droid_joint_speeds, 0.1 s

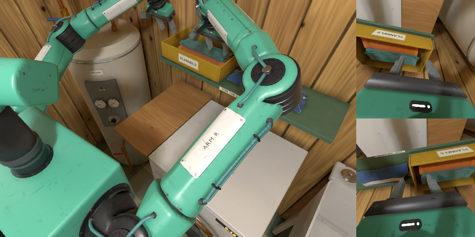R joints 122 17 -107 70 -78 83 -123, 736 -90 480, 36 -5 -93, 12 99 -1, 60. L joints 104 25 -75 66 81 -96 34, 766 170 487, 36 -5 -93, 13 99 0, 60. Torso joints 728. Base. Camera 52 -377 899, 54 39 -75, 56 -83 -3

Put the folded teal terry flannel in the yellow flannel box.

[0.14, 0.37, 0.03, 0.60, 0.16, 0.14, 0.29, 0.37, 0.02, 0.20, 0.03, 0.52, 0.21, -0.20, 0.35, 0.37, 0.002, 0.000, 0.000, 0.00]
